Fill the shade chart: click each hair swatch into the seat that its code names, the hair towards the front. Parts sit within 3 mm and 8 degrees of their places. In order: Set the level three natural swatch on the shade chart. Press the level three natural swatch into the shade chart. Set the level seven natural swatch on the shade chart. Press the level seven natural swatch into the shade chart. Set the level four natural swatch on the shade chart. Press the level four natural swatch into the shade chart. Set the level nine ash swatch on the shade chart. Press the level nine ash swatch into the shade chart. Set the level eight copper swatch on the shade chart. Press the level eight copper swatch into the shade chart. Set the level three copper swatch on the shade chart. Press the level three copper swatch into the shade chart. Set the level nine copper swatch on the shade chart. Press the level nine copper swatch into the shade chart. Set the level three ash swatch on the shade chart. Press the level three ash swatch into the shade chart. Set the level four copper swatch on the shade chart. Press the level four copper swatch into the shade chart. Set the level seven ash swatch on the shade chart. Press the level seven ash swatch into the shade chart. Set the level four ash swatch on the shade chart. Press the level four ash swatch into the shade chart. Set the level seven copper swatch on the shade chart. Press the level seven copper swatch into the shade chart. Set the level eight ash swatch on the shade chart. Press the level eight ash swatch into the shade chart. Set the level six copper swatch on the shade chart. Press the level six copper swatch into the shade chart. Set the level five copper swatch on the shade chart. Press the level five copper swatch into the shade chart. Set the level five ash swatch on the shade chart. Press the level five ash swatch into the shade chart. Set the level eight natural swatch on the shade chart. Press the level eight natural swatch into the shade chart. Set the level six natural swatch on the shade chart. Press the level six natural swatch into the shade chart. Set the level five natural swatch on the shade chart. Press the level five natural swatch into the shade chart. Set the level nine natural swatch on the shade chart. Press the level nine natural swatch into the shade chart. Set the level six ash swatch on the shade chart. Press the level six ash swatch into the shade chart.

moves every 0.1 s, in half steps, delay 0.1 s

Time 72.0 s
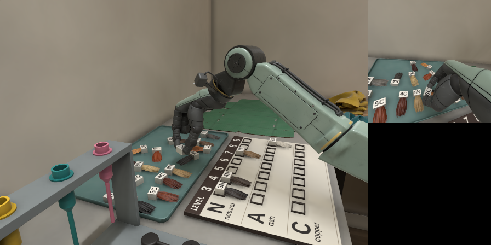C518 R501567405474595486449499586012t519535648i521576650m508554575r486551567e589553338

R608502516500536498500
R608504516500536498500
R608504518500534498500
R608504518498534498500
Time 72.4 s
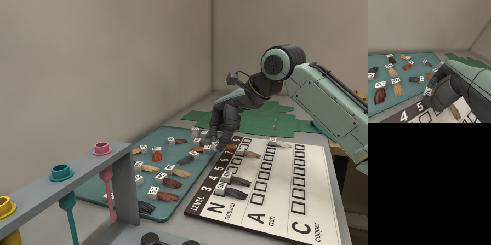C518 R524567409470595493473499596012t519535648i521576650m508554575r486551567e601557330

R608504516500536498500
R606504517500536498500
R608504516500536498500
R606504517500534498500
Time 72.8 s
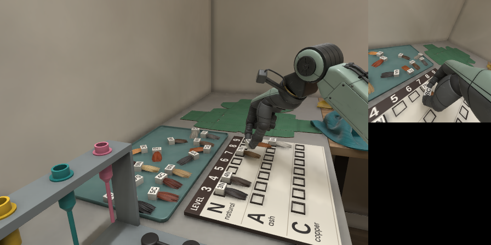C518 R548567413469595500500500600012t519535648i521576650m508554575r486551567e610558322

R606506517500534498500
R606508517499536496500
R599512516499534496500
R587514515502530498500
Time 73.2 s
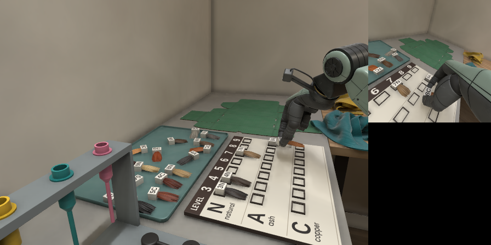C518 R571569416471595507526500597012t519535648i521576650m508554575r486551567e615558315

R564520511502524498500
R540522506500516498500
R517516505
R504506501
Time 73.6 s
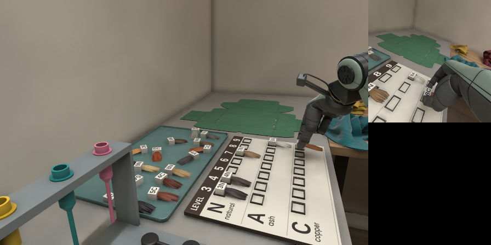C518 R583573418472595512540500592012t519535648i521576650m508554575r486551567e616558310

hold
hold
hold
R498512500500502498500
R498522500500504498500
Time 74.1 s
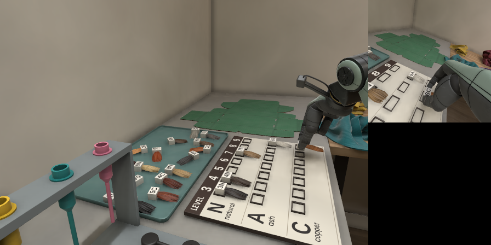C518 R583573418473596512540500592012t519535648i521576650m508554575r486551567e616558310

R498522498
R500518500
R500518500
R500516500t502512497i502489497r500501500
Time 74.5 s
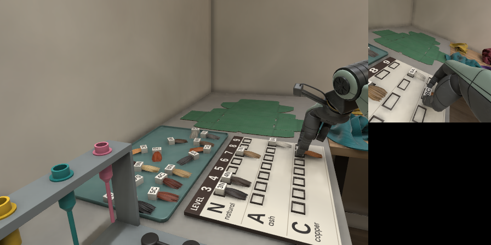C518 R583578418474596512542500591012t519535648i521576650m508554575r486551567e617558308

R500506500t501504499i501496499r500501500
R500502500t500499500i500501500r500499500
R498500500r500499500
Rt499499500i499501500
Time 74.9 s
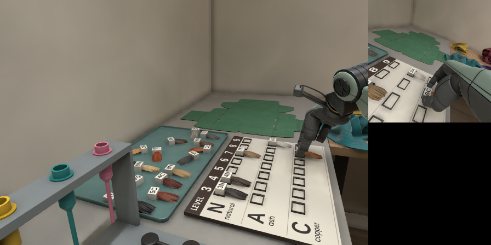C518 R583578418474596512542500591014t520533648i521577650m508554575r486551567e617558308

R500500500t500499500i500501500
Rt500497500i500503500
Rt500497500i500503500
Rt500498500m500500501r500500501
Rm500499506r500498506
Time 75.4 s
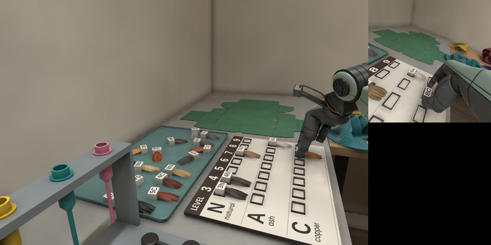C518 R583578418474596512542500591018t519531648i521580650m508554575r486551567e617558308

R500496500m500497509r500497507
R500482500i499501500m500498509r500498508
R499468496498500502500m500498505r500500507
R496474480489500506500m500499504
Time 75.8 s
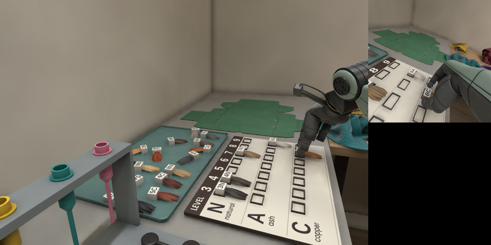C518 R583577418474596512542500591018t519530648i520582650m508552584r486548574e617558308

R495490464479500508500m500500503
R496510470483500506500r500500501
R497524486m500501502
R498540490
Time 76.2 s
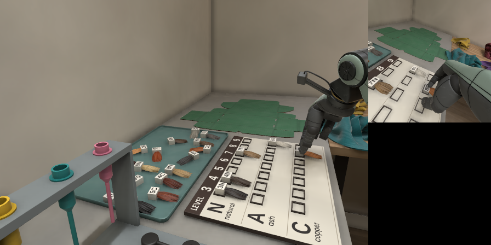C518 R582574412469595503542511590018t519530648i520582650m508551588r486549579e616558310

R495560487m499501502
R495560485
hold
Ri498503502
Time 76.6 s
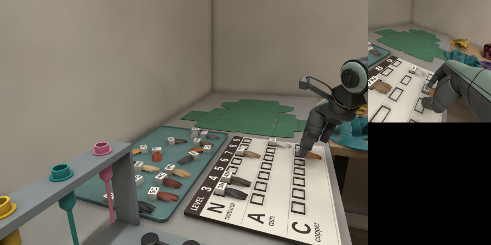C518 R582575413469595508542506591017t519530648i521581648m508552589r486548579e617558307

Ri498503503
R493552487
R494524493i497504503
R494496499t500497500i496507502
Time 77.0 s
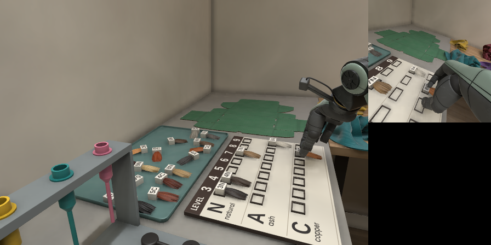C518 R582575413470595509542505591017t519530648i521581649m507552590r486548579e618558306

R482482504i496507501
R464474505495498503500
R437478503498496502500i500500499
R411488502500496500500i500497498
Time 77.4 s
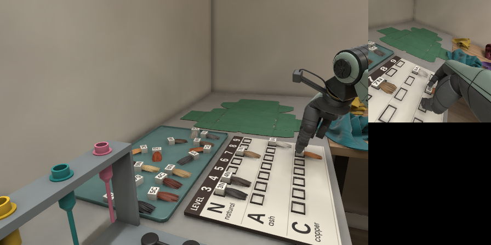C518 R578571413469595503541510591024t519527648i519588652m508552590r486548579e615559313

R395494506502496500500
R389498505502494500500
R388498503502494500500
R388498503502496500500
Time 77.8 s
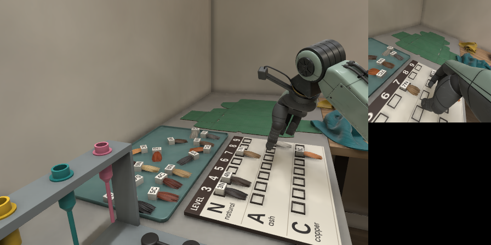C518 R556570413470595503538509592023t519527648i520585650m508552590r486548579e609558323

R390500503502496502500
R388500503502494502500
R391500504504494501500
R391500504504494501500
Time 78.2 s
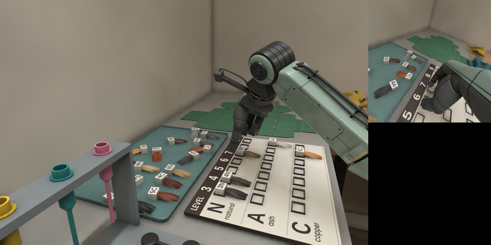C518 R531570414471596504535507593023t519527648i520585650m508552590r486548579e597556332

R390502503
R390502503502496500500
R391500504504494499500
R391500504502494502500
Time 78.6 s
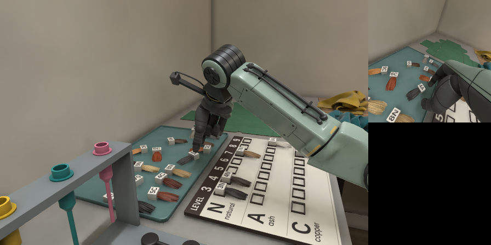C518 R507570415471596505532505595023t519527648i520585650m508552590r486548579e582551338

R391502504502494502500
R391504504504494501500
R391504504
R393506504502496502500
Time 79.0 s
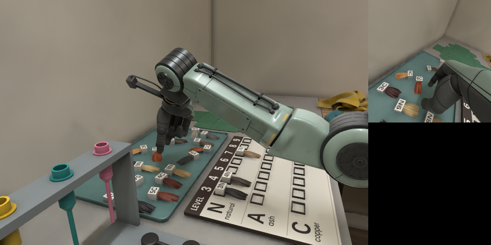C518 R482570416472596506528502596023t519527648i520585650m508552590r486548579e565542343

R401508504502494502500
R409510505504494501500
R429514505
R451522502
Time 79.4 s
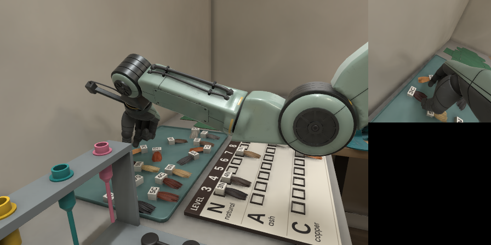C518 R459572417472596507525501597023t519527648i520585650m508552590r486548579e549530346

R476518501500498502500
hold
hold
hold
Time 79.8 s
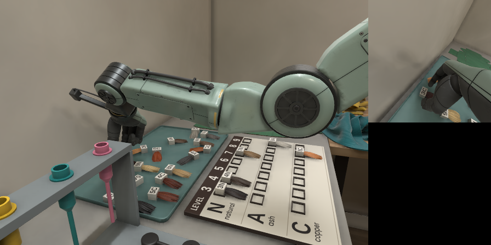C518 R452575416472596507523500597023t519527648i520585650m508552590r486548579e544525347

hold
hold
R490508510
R483514516
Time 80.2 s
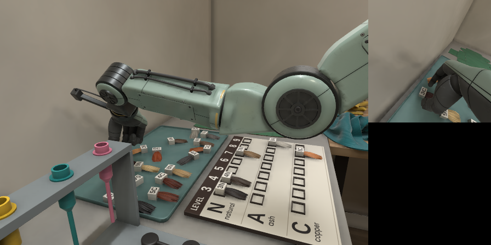C518 R453575417471596507523500597023t519527648i520585650m508552590r486548579e545525347

R486520513
R493526506t500501500
R498518502t500504500i500496500
R500506500t500508500i501493500
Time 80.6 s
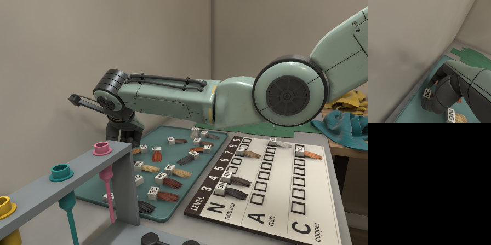C518 R450580419471596507524500597023t519527648i520585650m508552590r486548579e541520349

Rt500510500i501490500
Rt500504500i500495500
Rt500503499i500497499m500500499
Rt501508497i501491497m500500496r500500497
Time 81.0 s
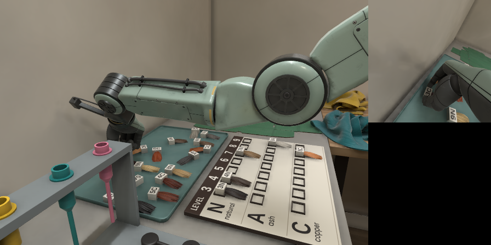C518 R450581419471595507523500597012t519534649i520579650m508552590r486548579e541520349

Rt502515496i502486496r500500496
Rm500500496
R502498500i502486496m500500496r500500497
Rt501514496r500500497
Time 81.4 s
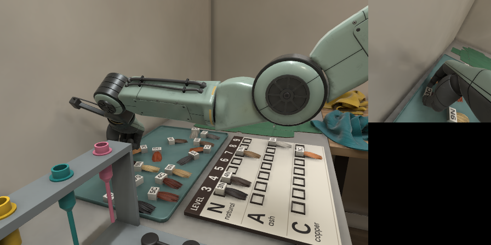C518 R450581419471595507523500597010t519535648i521577649m508552586r486548576e541520349

Rm500500496r500500497
Rm500500496r500501497
Rr500501497
Rm500500496r500501497
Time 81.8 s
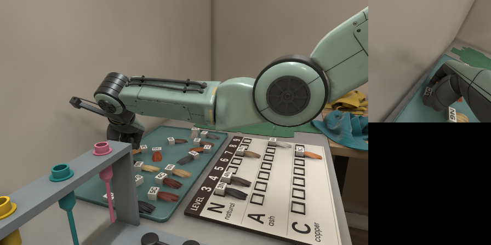C518 R450580419471595507523500597010t519536648i521577649m508553581r486549572e541521349

R500488500
R500468500m500501497r500501498
R509454494500502500500
R527450484
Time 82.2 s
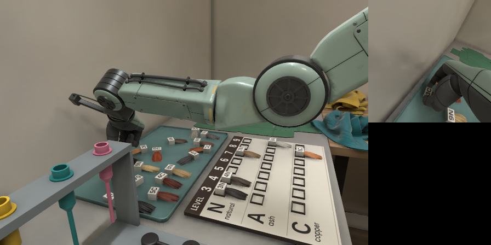C518 R450577419471595507523500597010t519536648i521577649m508553577r486550569e542521349

R546456474500504500500t502514496r500502499
R561472467
R569488461500502500500
R578496455500504498500
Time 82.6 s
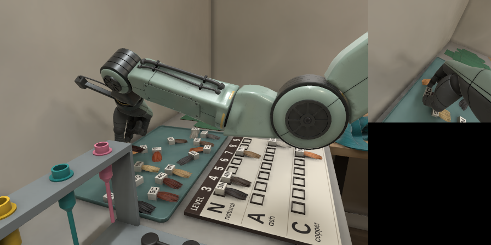C518 R459568414471595508526500597011t519536648i521577649m508554576r486552568e549530345

R588498451500504498500
R591498448500504498500
R591500448500504498500
R591502448498504498500
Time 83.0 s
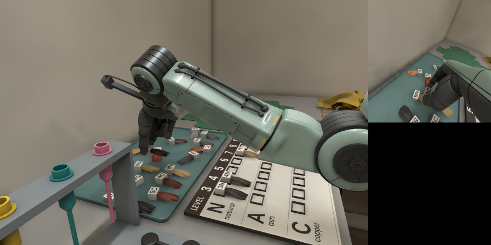C518 R477567404471595509528499596011t519536648i521577649m508554576r486552568e564543337

R591502448498504498500
R591502448500504498500
R591504448500504498500
R591504448500506498500
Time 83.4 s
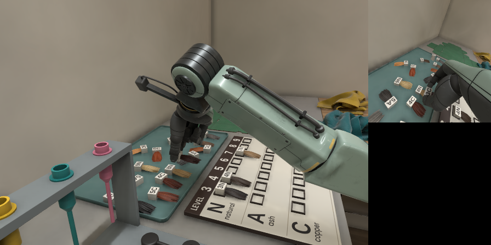C518 R497567392471595510531500595011t519536648i521577649m508554576r486552568e580552329

R592502450
R592504450498504498500
R591504448498504500500
R593504448500504500500
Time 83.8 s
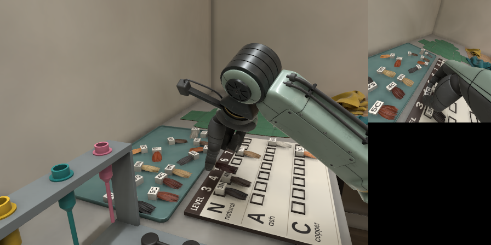C518 R517567381472595510534500594011t519536648i521577649m508554576r486552568e598557321

R591506448500504498500
R591506448500506498500
R591508448
R588510453498504498500
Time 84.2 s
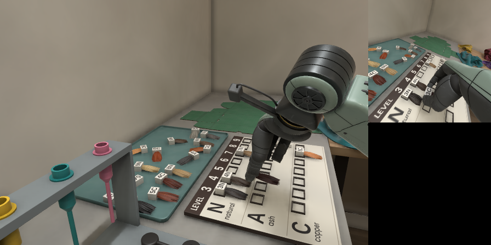C518 R537568370471595512537500593011t519536648i521577649m508554576r486552568e618558315

R581512457498504498500
R560518465
R540526477500502498500
R520520490
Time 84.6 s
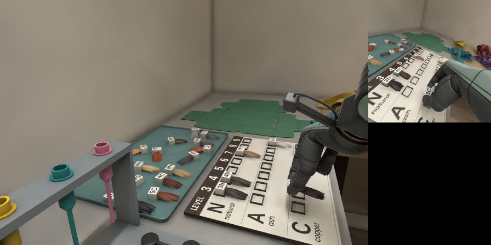C518 R554570360472595512539500592011t519536648i521577649m508554576r486552568e638555313

hold
hold
hold
hold
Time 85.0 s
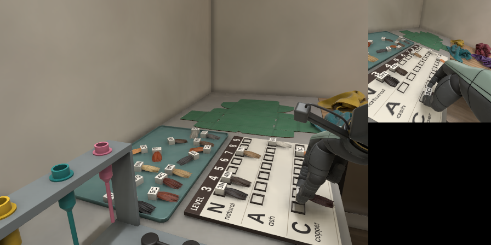C518 R557573359472595512540500592011t519536648i521577649m508554576r486552568e642554313

R495512497498502500500
R493522495
R493522497
R498518498
